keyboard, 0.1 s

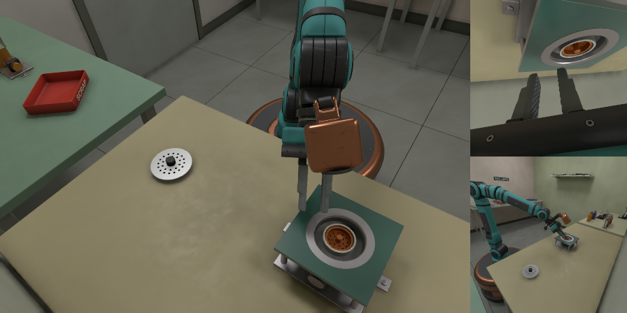R 94 450 294, -11 67 -73, 99 0 -15, 23. Camera 559, -5 74 67, 100 7 0

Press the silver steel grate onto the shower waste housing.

> a17 f2 w16 e2 z6
